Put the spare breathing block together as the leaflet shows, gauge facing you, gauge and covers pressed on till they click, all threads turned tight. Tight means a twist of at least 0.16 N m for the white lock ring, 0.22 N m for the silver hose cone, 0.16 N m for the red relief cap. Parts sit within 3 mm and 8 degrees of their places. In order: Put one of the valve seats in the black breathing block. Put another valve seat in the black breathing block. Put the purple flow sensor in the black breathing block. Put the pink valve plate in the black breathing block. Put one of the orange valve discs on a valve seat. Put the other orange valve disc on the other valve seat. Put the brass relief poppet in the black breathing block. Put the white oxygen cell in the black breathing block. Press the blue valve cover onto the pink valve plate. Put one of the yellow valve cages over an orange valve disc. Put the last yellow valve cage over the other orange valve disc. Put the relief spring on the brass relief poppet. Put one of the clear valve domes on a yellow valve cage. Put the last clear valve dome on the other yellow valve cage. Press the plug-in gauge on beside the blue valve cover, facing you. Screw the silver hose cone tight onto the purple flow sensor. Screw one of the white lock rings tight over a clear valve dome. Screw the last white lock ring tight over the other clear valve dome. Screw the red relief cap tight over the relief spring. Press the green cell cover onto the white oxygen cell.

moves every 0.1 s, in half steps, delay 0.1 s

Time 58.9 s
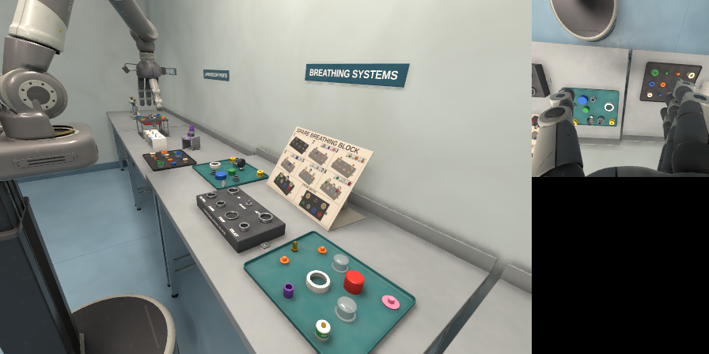C523 R373537539500600500441500581152t500408676i530590678m500590678r470590678e371429448

hold
B502500495
B508500482
R503500499 B516500465
B522499450
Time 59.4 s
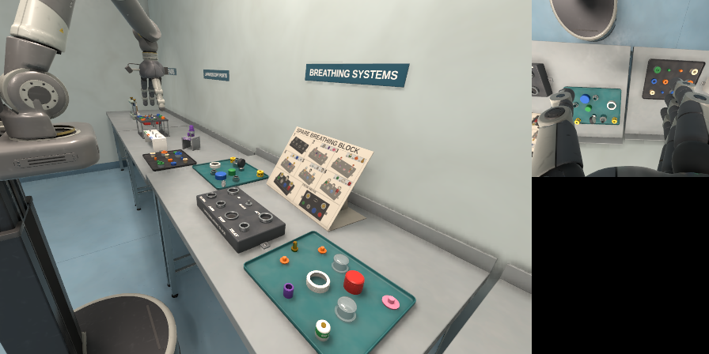C523 R382537539500600500445500584152t500408676i530590678m500590678r470590678e376428448

R507502500 B526499439
B528498436
B529498436
B526499442
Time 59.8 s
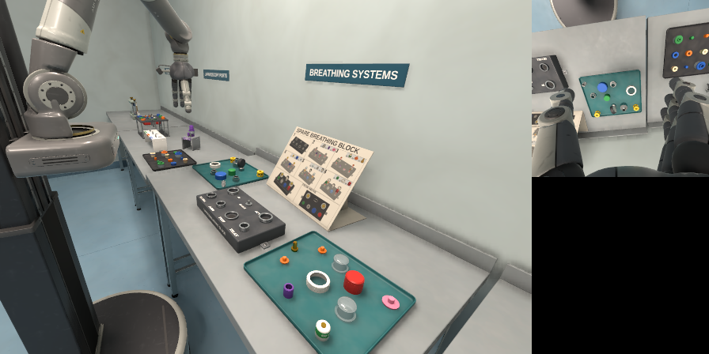C523 R414537535500600500460500592152t500408676i530590678m500590678r470590678e390429447

B521499453
R496498500 B515499466
B507500483
R495498501
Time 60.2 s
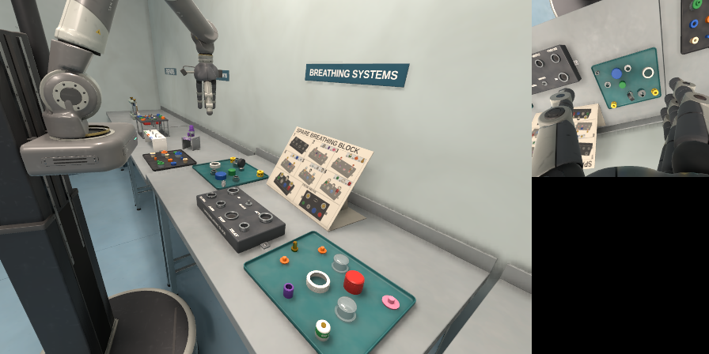C523 R437537529500600500472500596152t500408676i530590678m500590678r470590678e403429445

hold
hold
hold
hold
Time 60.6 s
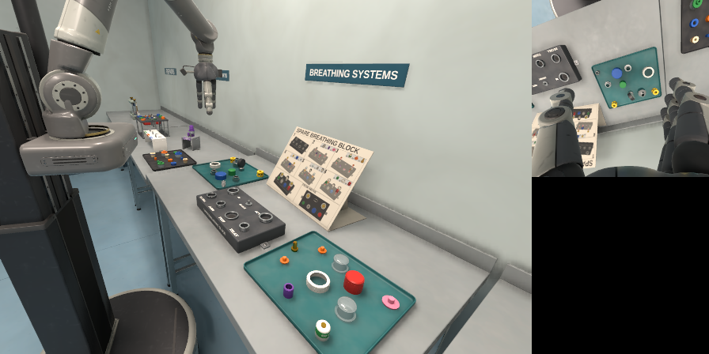C523 R436537529500600500472500596152t500408676i530590678m500590678r470590678e404428444

R500500500
hold
hold
Ri500501500r500501500
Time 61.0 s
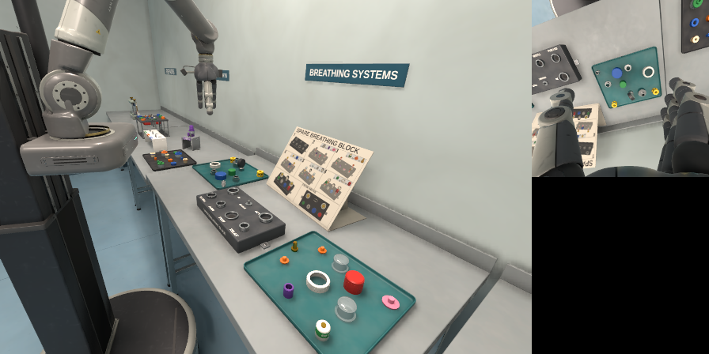C523 R437537529500600500472500596152t500408676i530590678m500590678r470590678e404429445

Ri500508497r500508497
Ri500517491r500517491
Ri500528483r500528483
Ri500523485r500523485
Ri500517488r500517488
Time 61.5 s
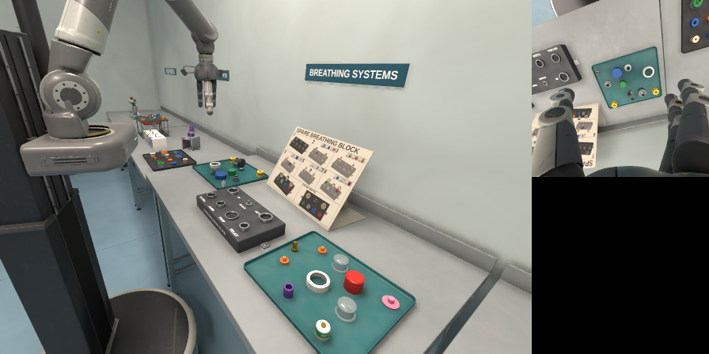C523 R437537529500600500472500596152t500408676i530607670m500590678r470607670e404429445

Ri500508493r500508493
hold
Ri500502498r500502498
R499502502500504500500t500506500m500494500
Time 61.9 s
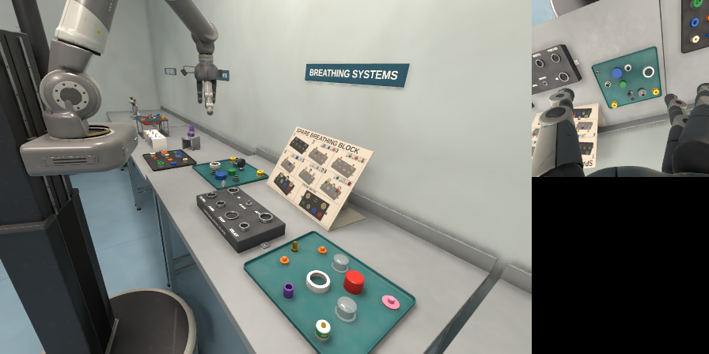C523 R437537529500600500472500596152t500407676i530624658m500590678r470624658e404429445

R500510507500516500500t500512500m500488500
R502524513502530501500t500511500m500489500
R503544515502538501500t500510499m500490499
R500558516503538499500t500508499m500490499
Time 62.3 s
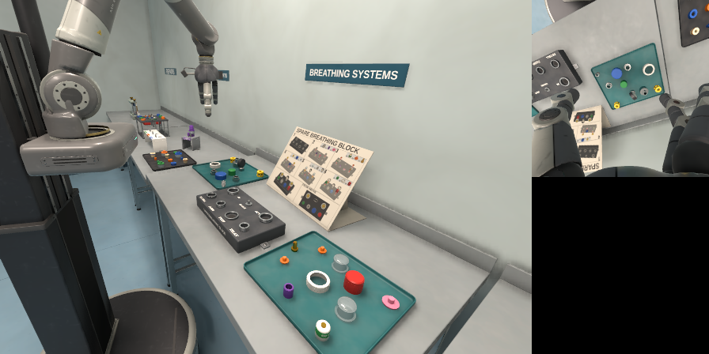C523 R437539531500600500484500599138t500418677i530624657m500579679r470624657e405429446

R500562516503536499500t500507500m500489500
R501560514503534499500t500506500m500488500
R502562513503532499500t500507500m500488500
R500562512503528499500t500507500m500488500
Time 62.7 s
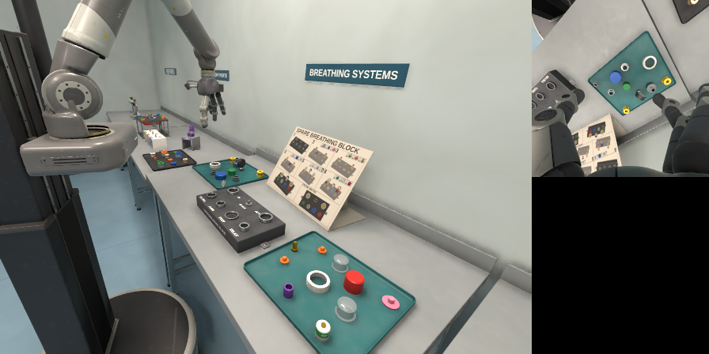C523 R437553534500600501513499599117t500426676i530624657m500566678r470624657e409433453

R498562511503526499500t500508499m500488500
R499562509501524498500t500508499m500488500
R499562509500522500500t500509500m500488500
R499562509502520501500t500509500m500488500
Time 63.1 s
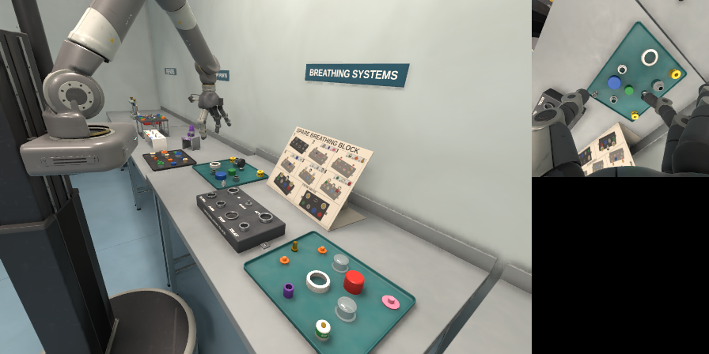C523 R437567537501600502534498594093t500435676i530624657m500551678r470624657e413438460

R500562507503518499500t500510500m500488500
R501562505501516498500t500510500m500488500
R500562504501514498500t500510500m500488500
R500562504503512499500t500512500m500495500
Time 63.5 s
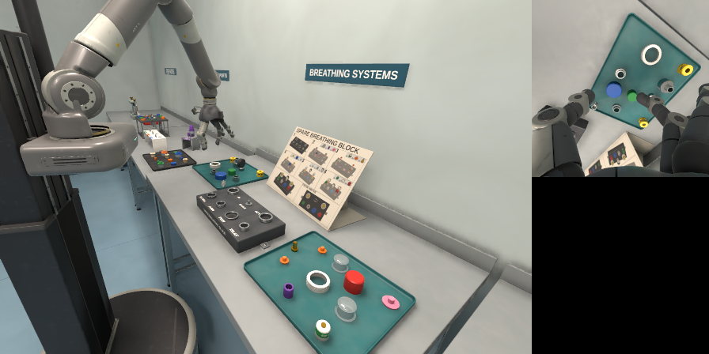C523 R437581538501600502547498588069t500445676i530624657m500537678r470624657e417444468

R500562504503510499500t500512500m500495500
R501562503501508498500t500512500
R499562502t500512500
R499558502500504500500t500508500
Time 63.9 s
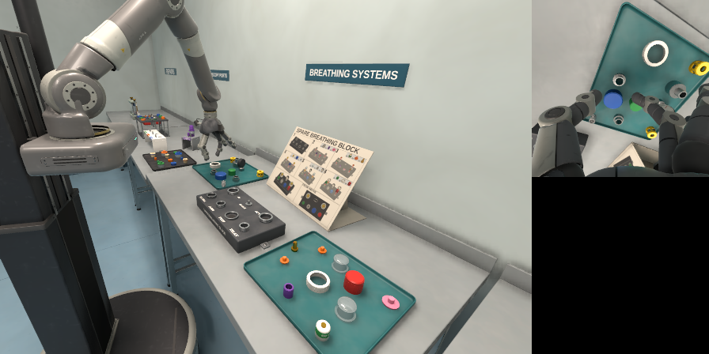C523 R437595540502600503554497584048t500458676i530624657m500529678r470624657e419451475

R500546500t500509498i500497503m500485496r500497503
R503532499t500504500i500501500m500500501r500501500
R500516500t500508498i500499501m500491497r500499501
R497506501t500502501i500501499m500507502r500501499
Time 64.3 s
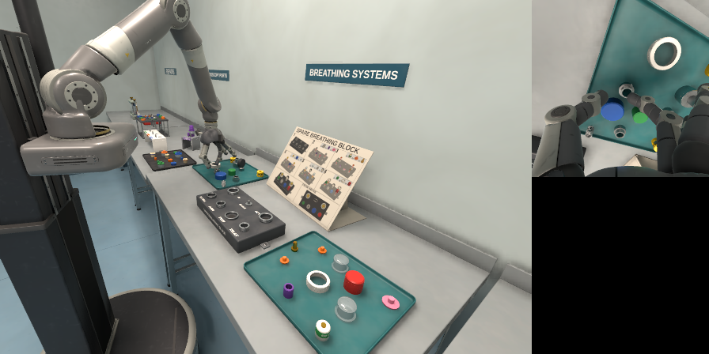C523 R437606540502600502556497583032t500468675i530625657m500523677r470625657e421458481

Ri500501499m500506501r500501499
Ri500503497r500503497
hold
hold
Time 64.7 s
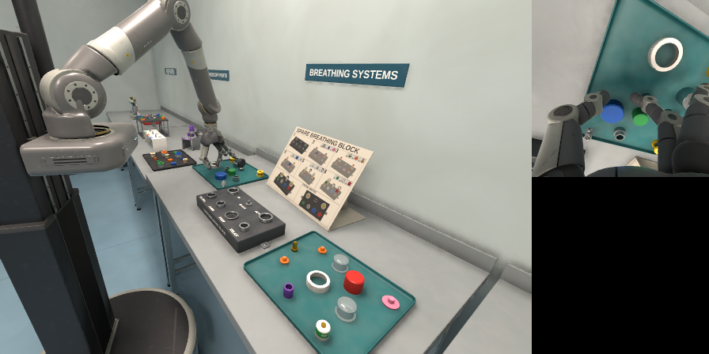C523 R437607540502600503555497583035t500470676i530623659m500527678r470623659e421458481

R505488503i500504497r500504497
R514478508500498500500
R535474520500494500500i500502498r500502498
R554480531500490500500
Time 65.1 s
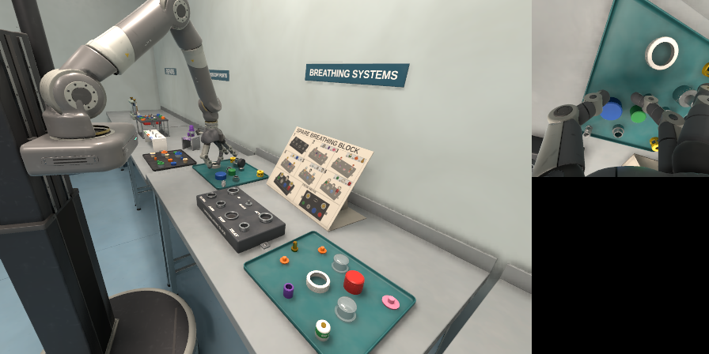C523 R438604541502600503555497584036t500469676i530624657m500528678r470624657e421457480

R558498536500490500500
R549514531500492500500
R530520520500494500500
R512520507
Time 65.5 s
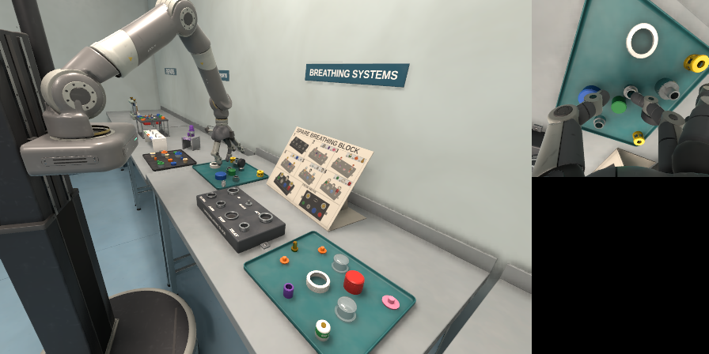C523 R451604548501600502548497587036t500469676i530625657m500528678r470625657e428465481

R502514501
R500508500
hold
hold
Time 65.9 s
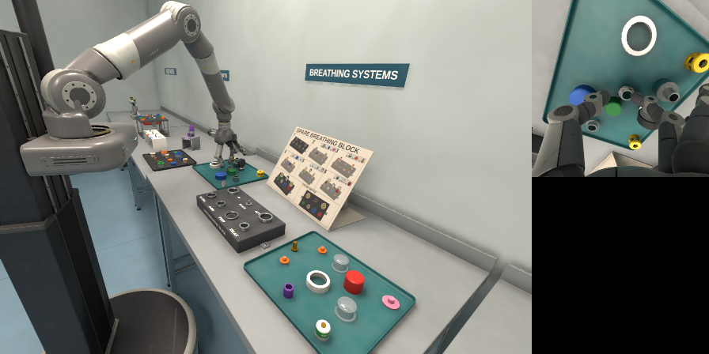C523 R451607549501600502548497588036t500469676i530625657m500528678r470625657e429466482

hold
R511492504507506508500
R522488510512512516500
R526498508512512516500
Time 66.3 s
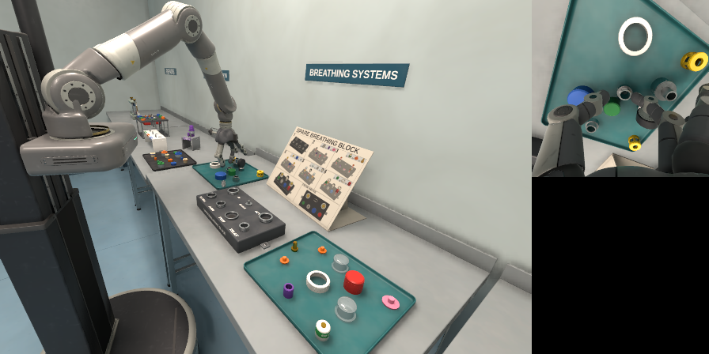C523 R454605550496600507552496585036t500469676i530625657m500528678r470625657e433467479

R518514505508510514500
R506514506
R502508501
R500502500
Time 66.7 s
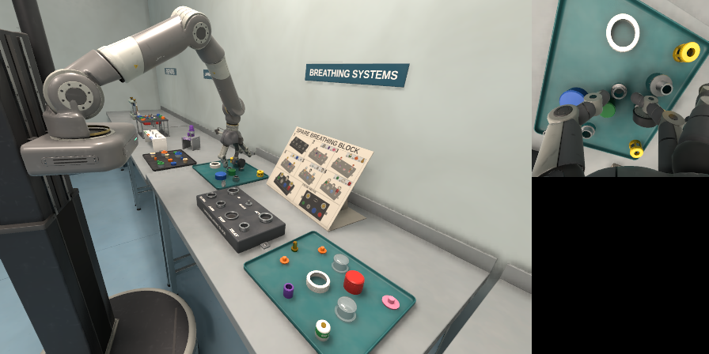C523 R456608551490599510556497583036t500469676i530625657m500528678r470625657e438471477

hold
hold
R501506498
R499512497
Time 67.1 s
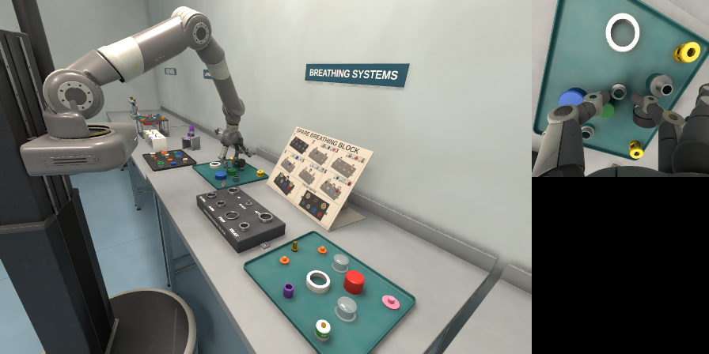C523 R456608551490599511556496583036t500469676i530625657m500528678r470625657e438471477

R500518500
R500522500
R500520500
R500512500
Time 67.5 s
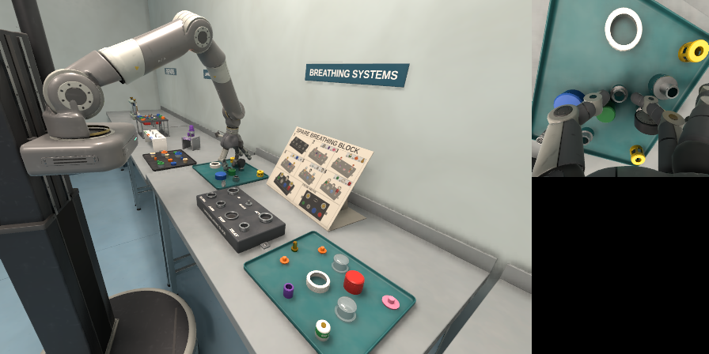C523 R456613551490599510556497583036t500469676i530625657m500528678r470625657e439474478

R500504500
hold
hold
Rt500506500m500495500
R500502500
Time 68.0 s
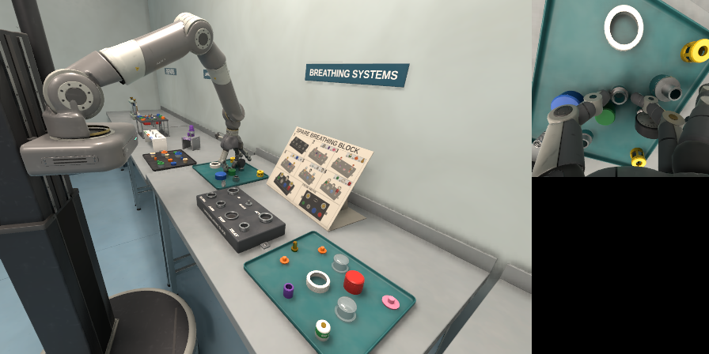C523 R456613551490599511556496583034t500470676i530625657m500528678r470625657e439474478

Rt500506500m500495500
Rt500502500m500495500
Rt500499500m500495500
Rt500503499m500497499
Rt500506498i500496503m500494497r500496503
R499498497t500507498i500493506r500493506
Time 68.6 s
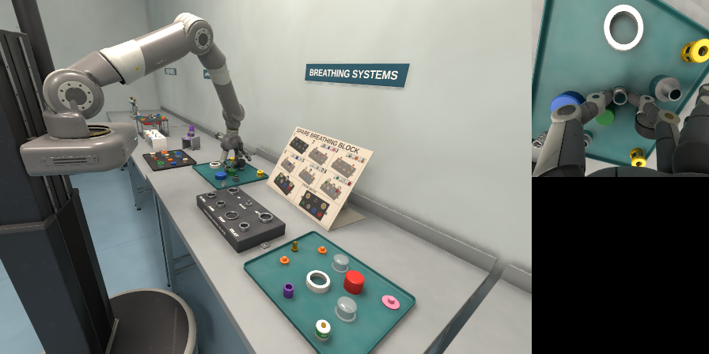C523 R456613551491599511556496583025t500474676i530625657m500522679r470625657e439474479

R499484497i500493506m500494498r500493506
R502468497i500492506r500492506
R510448478t500506498i500492506m500493498r500492506
R519434455i500492506m500491497r500492506
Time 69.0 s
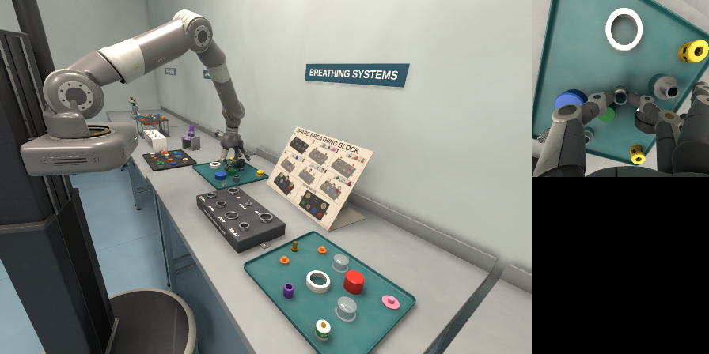C523 R456609550491599511556496583022t500477676i530615664m500522678r470615664e438469475

R527438433t500507498i500492505m500490497r500492505
R530452416i500492505m500489497r500492505
R532466408i500493504r500493504e512460426
R531474405t500507498i500492504r500492504
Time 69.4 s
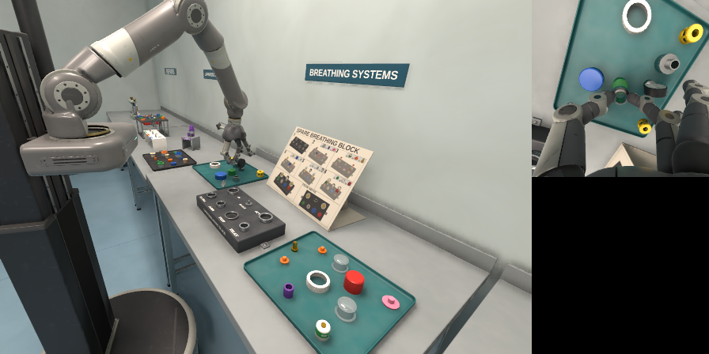C523 R462596534491599511556496583021t500477675i530606671m500521678r470606671e439458461

R526480402
R523484403i500494503r500494503
R520488401i500495503r500495503
R518492397
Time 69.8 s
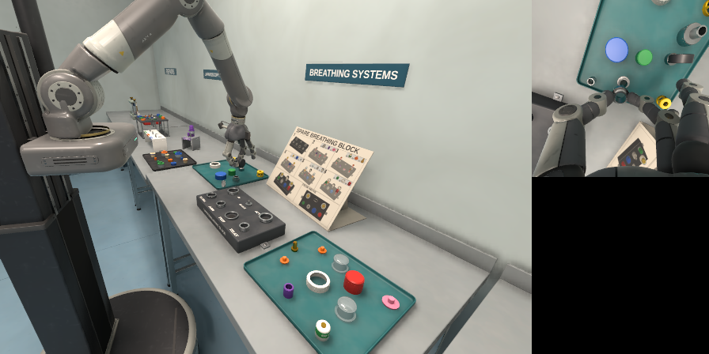C523 R467593516491599511556496583021t500477676i530599674m500521678r470599674e440452449

R515496398
R510498398
R508502398
R505504399
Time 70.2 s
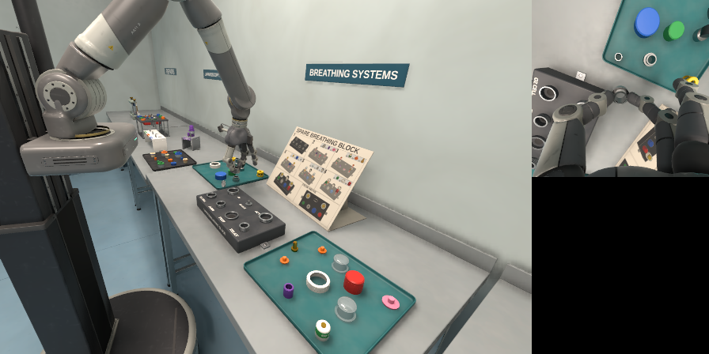C523 R471592493491599511556496583021t500477676i530595676m500521678r470595676e439447435

R502510409
R500516424
R498520451
R498522476
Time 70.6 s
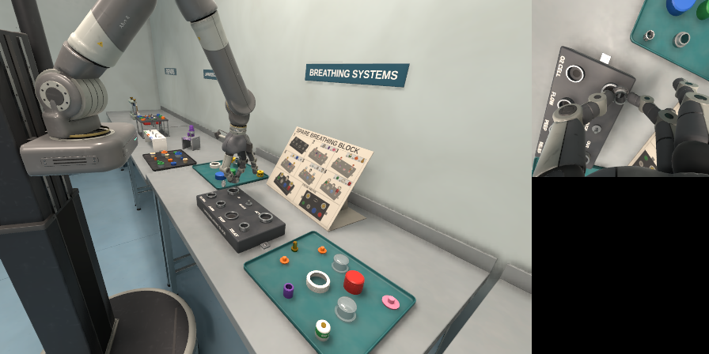C523 R471594473491599511556496583021t500477676i530595677m500521678r470595677e438445424

R500516493
hold
R500502500
hold
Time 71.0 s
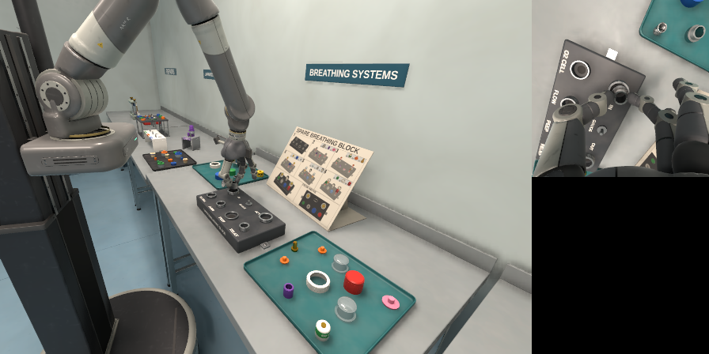C523 R471597470490599511556496583021t500477676i530595677m500521678r470595677e439446424

hold
hold
R498502499
R497508498
R498514499
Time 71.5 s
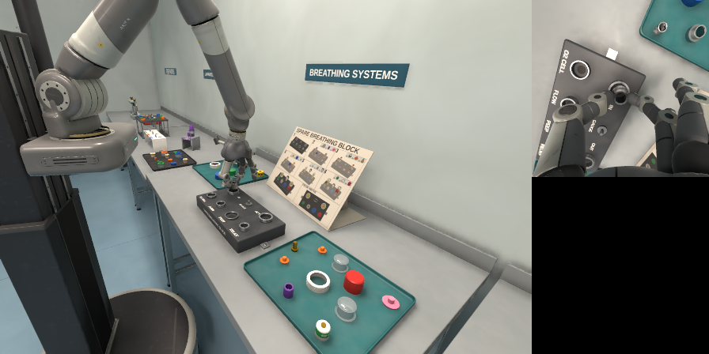C523 R471598470490599511556496583021t500477676i530595677m500521678r470595677e440447424

R500518500
R500514500
R500510500499500497500
hold
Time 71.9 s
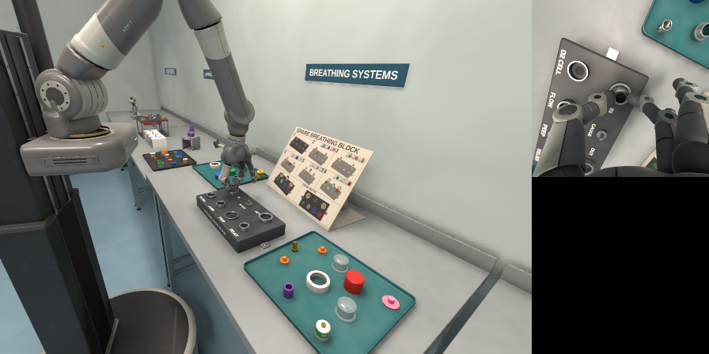C523 R471601469490599511556497583021t500477676i530595677m500521678r470595677e442448425

R500502500500500500500
hold
hold
R500502500t500504499m500495498
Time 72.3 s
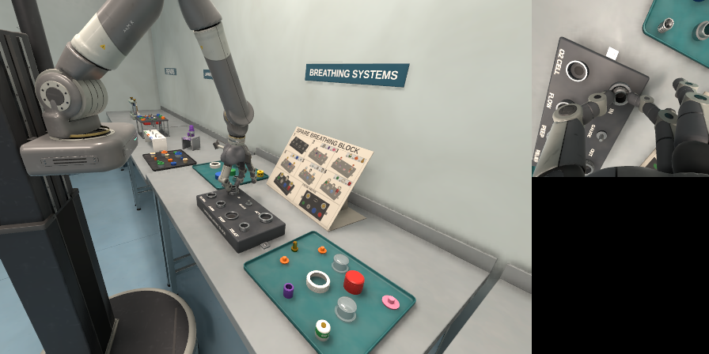C523 R471602469491599510556496583021t500477676i530595677m500521678r470595677e442448425

Rt500499500m500499500
Rt500499500m500502500
R500500500t500497500m500503500
R500486500t500497499m500505500
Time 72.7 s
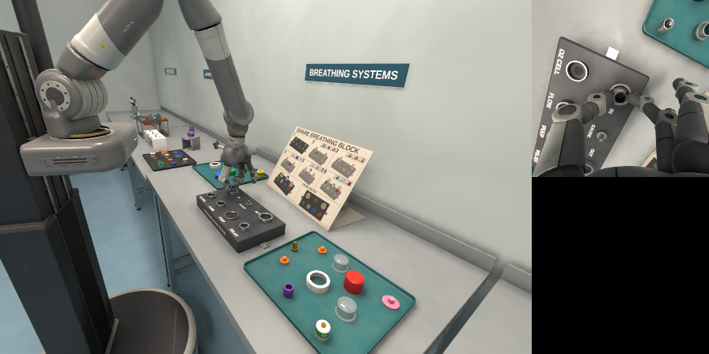C523 R471602469491599510556496583023t500475676i530595677m500521677r470595677e442448425

R499470506500504500500t500495500i500508496m500507501r500508496
R496468539498522499500i500517490m500505500r500517490
R494474575496540495500i500521487m500503500r500517490
R494486595494548494500t500498500i500519487m500501500r500516489
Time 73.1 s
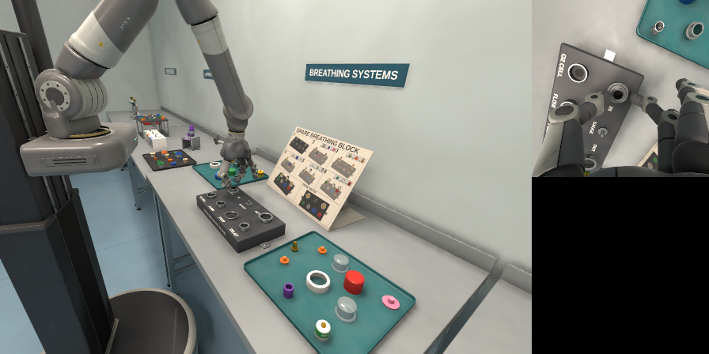C523 R470597473492599511562496579033t500471676i530603673m500528678r470603673e438445427

R492496599495548497500i500513490r500514489
R494504595495548497500i500508494r500511492
R495508594493550496500i500504496
R493512597493550496500i500502498r500503497
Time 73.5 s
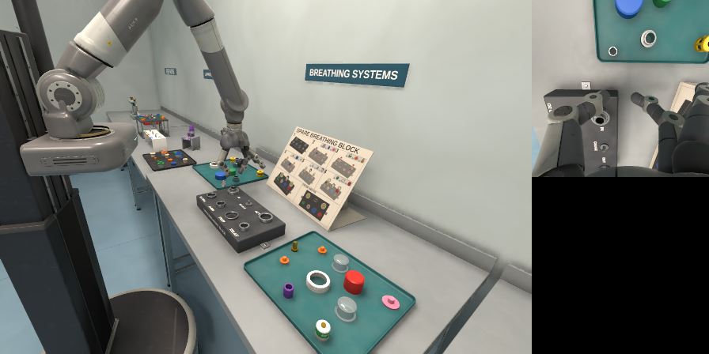C523 R469595494499600508586497551036t500470676i530622659m500529678r470621660e433445447

R492518602493550496500i500502498
R494530591495548497500i500503497r500501499
R495538578497540498500i500505496
R496538551497526498500
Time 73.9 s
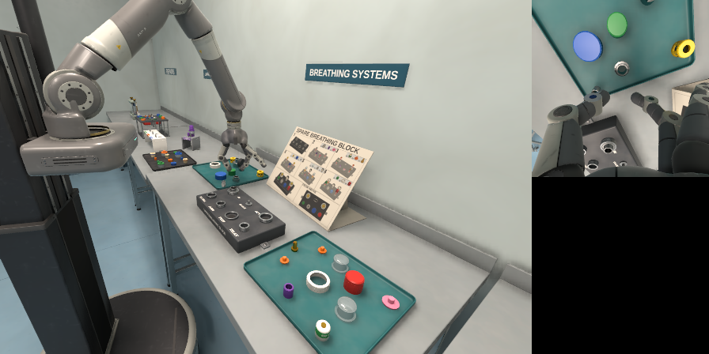C523 R468600515502600502599497515036t500470676i530622660m500529678r470624657e427452469

R499534522499512497500i500503497
R500524504501504498500
R501512498
hold
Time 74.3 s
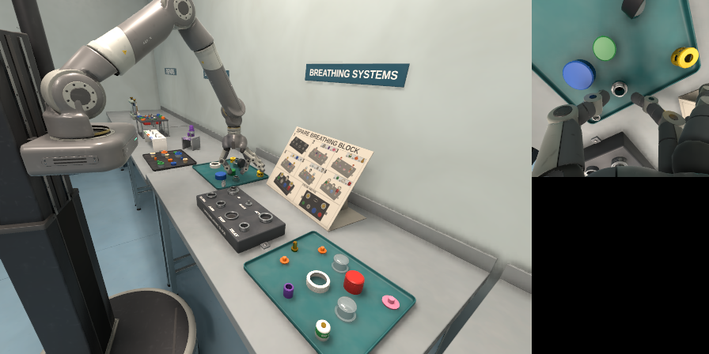C523 R467607522503600500600497502036t500470676i530625657m500529678r470624657e426459478

hold
hold
hold
R500500500
R500506500
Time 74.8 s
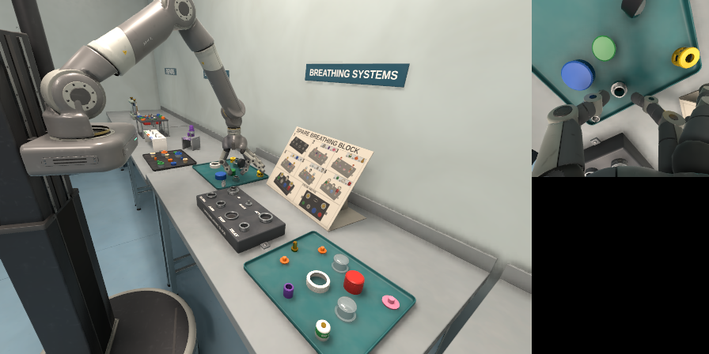C523 R467608522504600500600496502036t500470676i530625657m500529678r470624657e426459477

R500512500
R500518500
R500522500
R500520500
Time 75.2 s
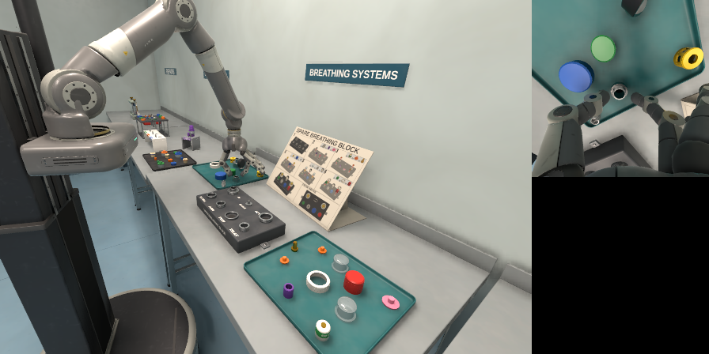C523 R467610522504600500600496502036t500470676i530625657m500529678r470624657e427461478

R500512500
hold
hold
hold
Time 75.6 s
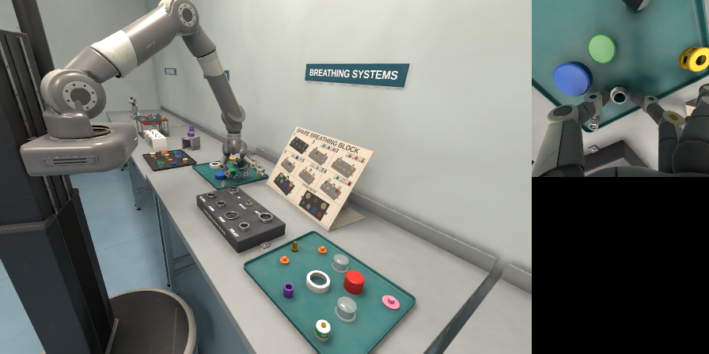C523 R467613522504600500600496502036t500470676i530625657m500529678r470624657e428462480

R501502498t500505500m500495500
hold
R500502500t500505500
Rt500505500m500495500
Rt500505500
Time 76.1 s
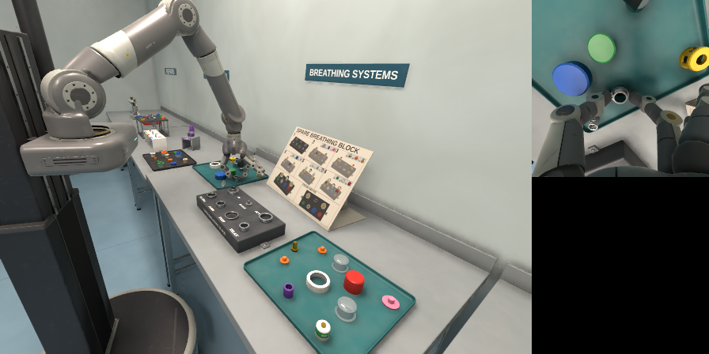C523 R467613522504600500600496502027t500474676i530625657m500524678r470624657e428463480

Rt500501500m500499500
Rt500503499i500497502m500495498r500498502
R500498500t500504498i500493506m500492497r500495504
R501484498t500505498i500493506m500491497r500493506e502488488
R502466492i500493505m500493498r500492506
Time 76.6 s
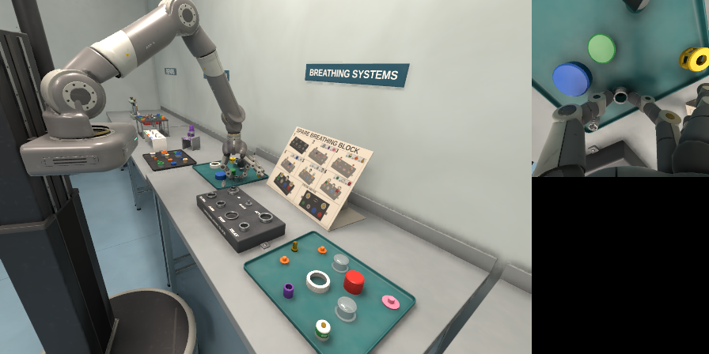C523 R467613522504600500600496502023t500476676i530622659m500522678r470623658e428463480

R514450464t500505499i500492506m500493498r500493505
R521444436t500506498i500492506m500491497r500492506
R531450414t500507498i500492505m500490497r500492505
R534464404i500492505m500489497r500492505
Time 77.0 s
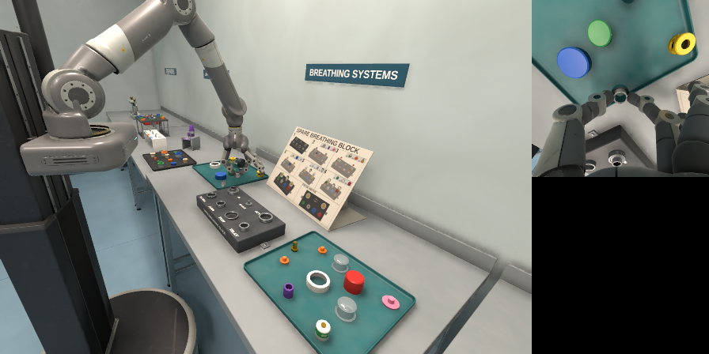C523 R470604515504600500600496502021t500477676i530613666m500521677r470613665e428455471

R536474401t500507498i500492505r500492505
R536478401i500492505r500492504
R537482399i500492504r500492504
R537484399i500494503r500493504
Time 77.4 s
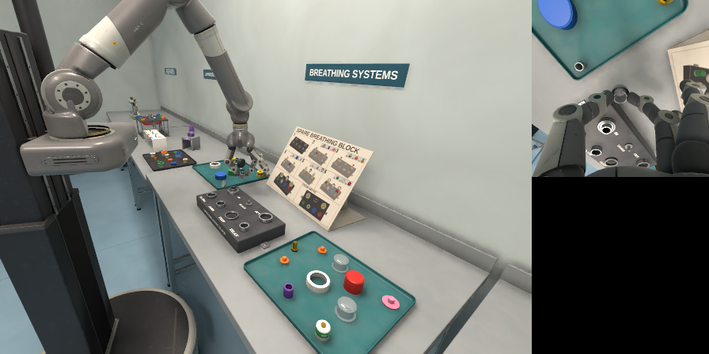C523 R478597493504600501600496502021t500477676i530603673m500521678r470604672e430447457

R537488399
R537490399i500496501r500496502
R536492396
R538492397
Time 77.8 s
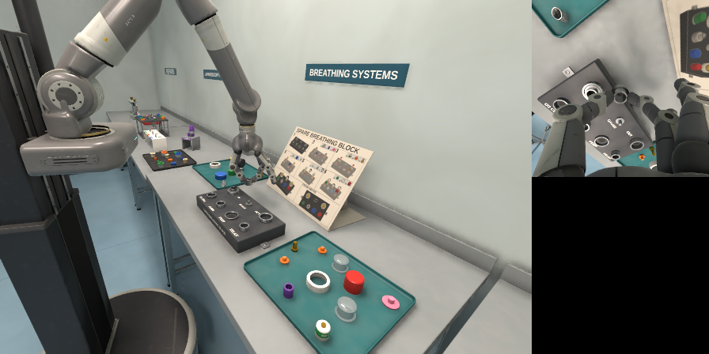C523 R486594471504600501600496502021t500477676i530596676m500521678r470597675e433444444

R537494399
R537496399
R536498396
R535502398
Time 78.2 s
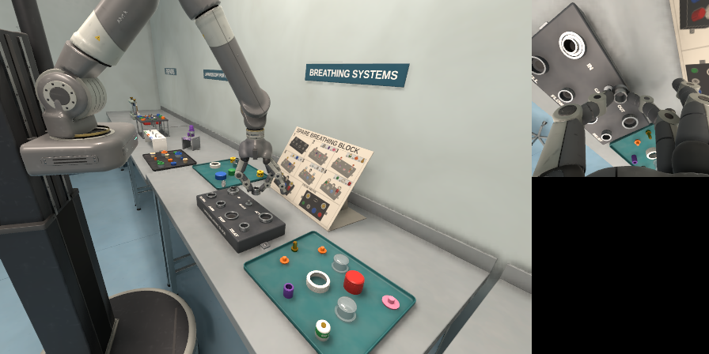C523 R494593448504600501600496502021t500477676i530594676m500521678r470595676e436444431

R533506406
R530510420
R519514446498500499500
R510518474
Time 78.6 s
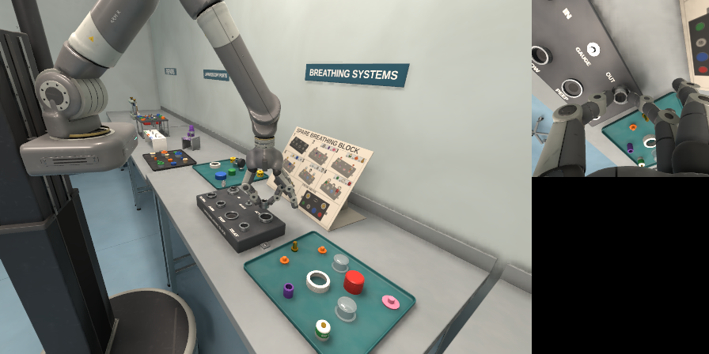C523 R502594427503600501600497502021t500477676i530594676m500521678r470595676e440446420

R502514492
R501506498
hold
hold
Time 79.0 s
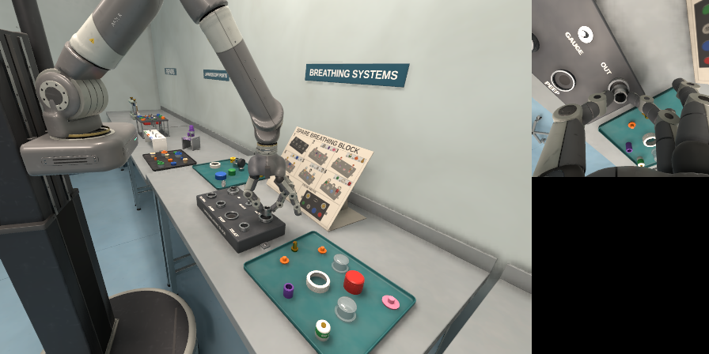C523 R503597424504600500600496502021t500477676i530594676m500521678r470595676e442448418

hold
R497504501
R496510500503500499500
R498516499
R498518499
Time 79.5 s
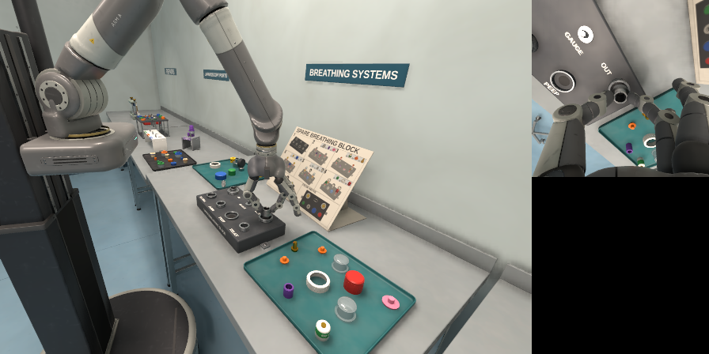C523 R503598424504600501600496502021t500477676i530594676m500521678r470595676e443449418

R499514502
R499508502
hold
hold
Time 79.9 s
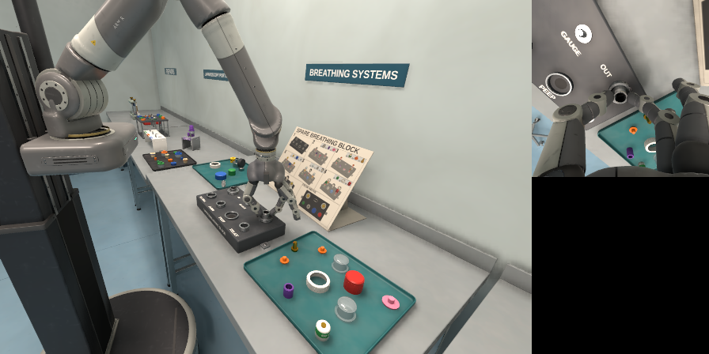C523 R503601424504600501600496502021t500477676i530594676m500521678r470595676e444451417

R500500500
hold
Rt500505498m500492497
Rt500502499m500497499
R500502500t500499500m500501500
Rt500498500m500502500
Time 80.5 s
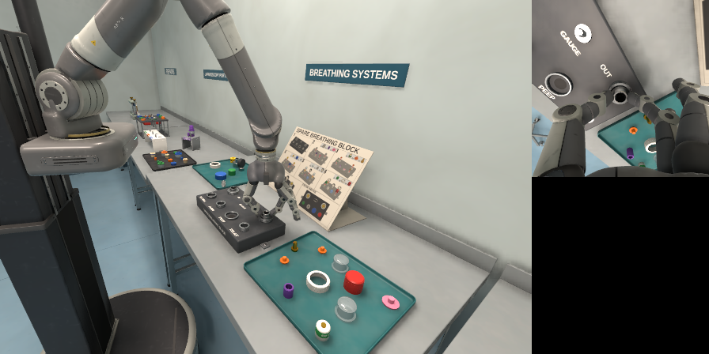C523 R503602424504600501600496502022t500476676i530594676m500521678r470595676e445451417

R500498500t500497500m500504500
R501484498t500496500m500505500
R501470491500506500500t500496500i500510495r500510495
R508468458500530500500i500516492r500517491
